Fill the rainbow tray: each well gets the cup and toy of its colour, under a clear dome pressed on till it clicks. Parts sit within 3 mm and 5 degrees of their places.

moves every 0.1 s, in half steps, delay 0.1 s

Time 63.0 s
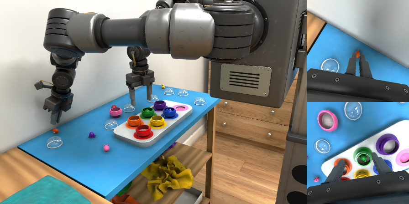C522 R475597489493600505575502566071e521499518 L394605468458590515532499595010e443514407

R383530543519464518500e476546451 L505490498502498504500
R413524532515472515500e484548468 L505492498502498504500
R448516521511484510500e491542484
R476508511
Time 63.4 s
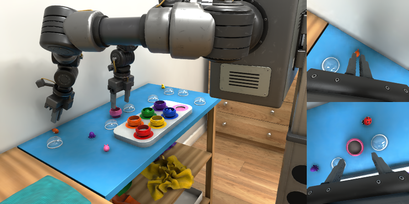C522 R454602497481597514559500581071e517508510 L395603467455588515530499595010e443513405

hold
hold
hold
hold
R498508501 L493514503
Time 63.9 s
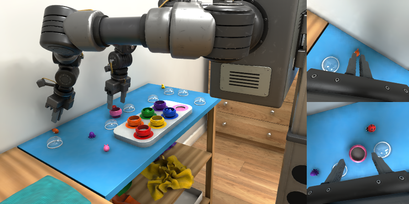C522 R452603498479597515558500582071e517509510 L395603467455588515530499595010e443513405

R497518503 L485532505
R493536505500498500500 L481542506
R490546507e498550495 L480538504
R492542506 L486524504
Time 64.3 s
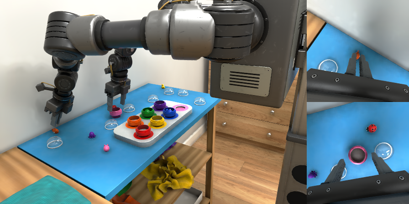C522 R451608498479597515557500582071e516515509 L392609468455588515530499595010e444519409

R495528504 L495510502
R497514503
R500506500500500500479 L502500499500500500490
hold
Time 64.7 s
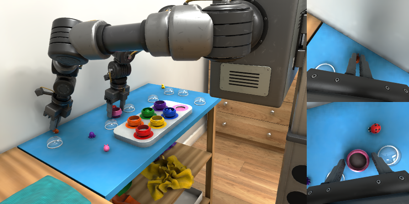C522 R450614499479597515557500582071e516519508 L391612469455588515531499595010e445520409

hold
hold
L500500500
hold
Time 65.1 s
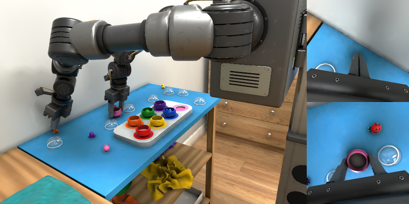C522 R450614499479597515557500582055e516519508 L391612469455588515531499595001e445520409

R500498500 L500496500
R503486501 L502484499
R512470501 L511470500
R542454501 L548458499500502500500
R572446501 L589454498500506500500e490448472
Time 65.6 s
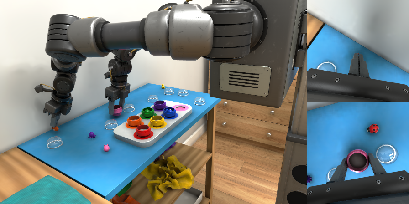C522 R453609499479597515557500582055e518514513 L394607468456588515531499595001e444516407

R597448503 L617456498500510500500
R613456503500500500500 L631460499500514500500
R622468503 L634468497499516498500
R621474501 L633472498497516499500
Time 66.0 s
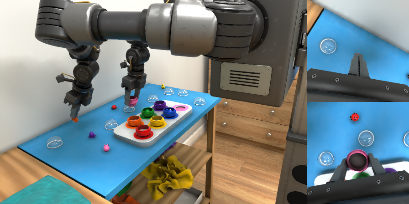C522 R475599500478596515557500582055e526504530 L420598468457588520540499592001e442506402

R621480501e534468548 L633478498497516499500e512470527
R623486502 L635478499499516498500e517466538
R626490503 L639482497499516498500
R622492503 L634486497500516500500
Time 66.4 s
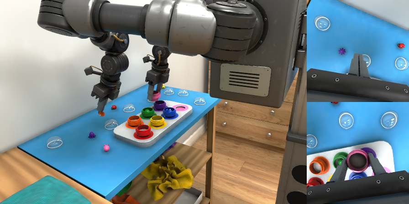C522 R501596500478596515557501582055e533498539 L448593467460588524550499587001e446500409

R610498502e510466502 L622494498498514501500e541470582
R597504501e502466490 L607498499498514501500e550462587
R571504501 L576502499498510501500e541474567
R544504500 L549504498499506498500e528494542
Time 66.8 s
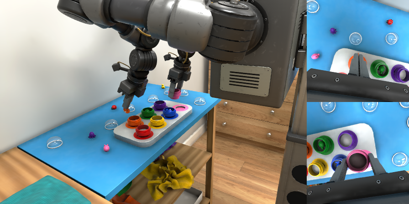C522 R520596500478596515557501582055e534494539 L470592467461588528558500581001e454494425

R518502501 L522502499
L506502499499502498500
hold
hold
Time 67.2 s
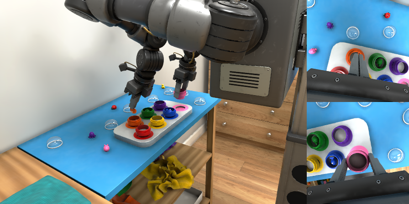C522 R522596500479597515557500582055e534494539 L472593467462588528559500581001e456494427

R502500499
hold
R500500500
R500506500 L499504498
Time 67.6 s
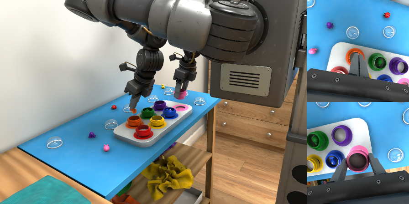C522 R523596500479597515557500582055e534494539 L473593467463588528559500581001e456494427

R500516500 L499512498
R500534500 L500526500
R502554499 L500540500
R500558500 L500544500
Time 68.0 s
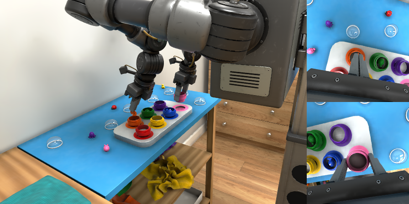C522 R523603500479597515557500582055e532501539 L473598467462588528559500581001e455499428

R500546500 L500534500
R500526500 L502520499501500502500
R502512499 L502508499
R502504499500500500511 L502504499500500500510
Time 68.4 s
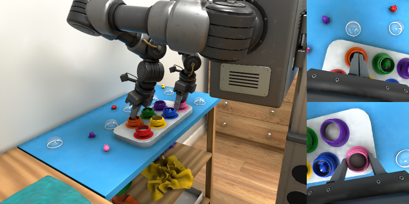C522 R523610500479597515557500582055e531508540 L473603467462588528559500581001e455504429

R500502500 L500502500500500500508
hold
hold
hold
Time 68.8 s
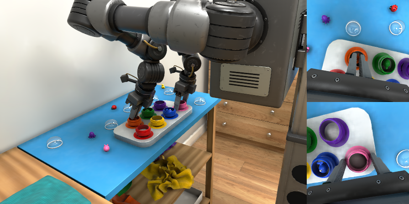C522 R523610500479597515557500582066e531508540 L473603467462588528559500581008e455505429

hold
R500490500 L500490500
R500476500 L500476500
R502448504 L493462514496508500500
R504418514 L480450539488522503500
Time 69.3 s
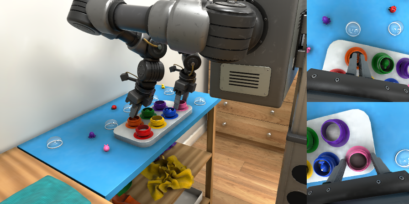C522 R523607500479597515557500582066e532503540 L472600467462588528560500580008e455501428

R507420541e553416540 L466456566480542504500e496460480
R513458579498500496500e587456584 L457482585472562506500e498482490
R517492608494500492504e616498613 L452504598468576506528e509502509
R520516624491500489500e634522615 L449518606465586505500e515514528
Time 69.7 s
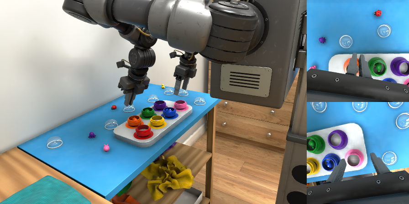C522 R525594511480597514557500582066e549493555 L465594481468591525583514554008e455496427

R524526627489500485500 L447522609467592504500e528518549
R525532627491500484500 L446526605470594502500e542524565
R523530621491500484500 L447528602475596502500e557532580
R519528607489500485500 L453526591478592501500e564546581
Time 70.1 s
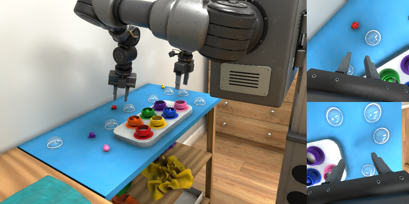C522 R530599538491599507557500582070e574499571 L454599504481596519597521489036e464501440

R516522591490500487500 L459522580480586500500e568560579
R513516564493500490500e531524515 L472514556487564501500e561558558
R508508538498500495500e519528509 L484508533494540501500e545546541
R505502515e509520505 L492504512498518501500e519526518
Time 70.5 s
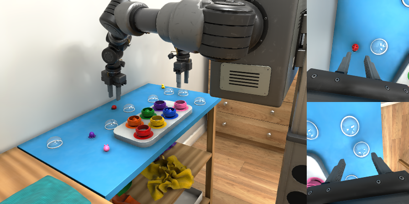C522 R533604555499600500557500582070e582504575 L447602518490598515577517439036e476512453

L497502503500506500500
hold
hold
R498502501499500498500
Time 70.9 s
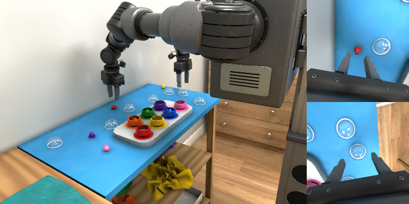C522 R533604556500600500557500582070e583505575 L446603519491599515574516435036e477514453

R500506500 L498508501500498500500
R500514500 L497520503500496500500
R500526500 L496542506500494500500e522550514
R501538502 L495554509e530564519
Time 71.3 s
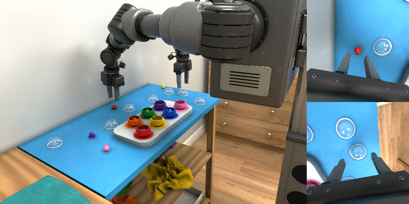C522 R533606556500600500557500582070e582507575 L445605520491599514575516436036e479519455

R501542502 L496550506e529558516
R498540501 L498530505
R500532500 L498516501
R501520497 L498506501
